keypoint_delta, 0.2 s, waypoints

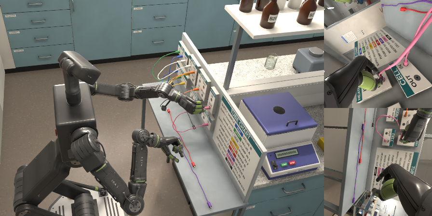R 166 1225 1065, 66 60 -46, 58 -1 81, 12, tips 15 28 124, 15 66 125, 6 44 74, -10 41 66, -22 39 60. L 296 1155 1341, 92 26 28, -29 0 96, 0, tips 17 -35 124, 17 -53 124, 6 -44 67, -10 -41 60, -21 -40 55. Base. Camera 1373, 5 66 75, 100 -7 0

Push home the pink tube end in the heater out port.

R502501500503500504498501497t500499500i500500500m500500500r500500499l500500500 L512502507500499502500499502t499493498i500503499m500500500r500500500l500500500 B500500500
